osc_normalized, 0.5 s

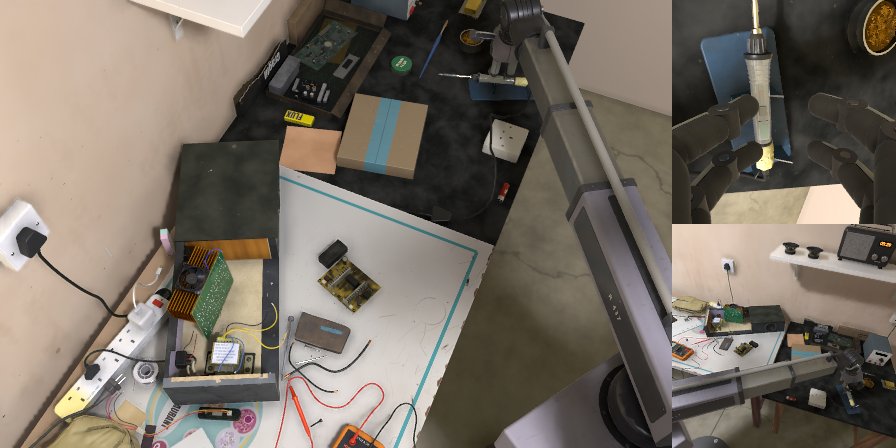R 862 -379 818, 30 -24 -92, 72 -58 38, 32, tips 19 -24 147, 18 24 146, -18 24 147, -18 -24 147. Camera 24 587 2032, 46 -27 -85, -53 -85 -2

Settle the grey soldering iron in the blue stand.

[-0.004, 0.000, -0.324, 0.009, 0.010, 0.000, 0.49, 0.000, 0.000, 0.000, 0.000, 0.000, 0.000, 0.000, 0.000, 0.000, 0.000, 0.000, 0.000]
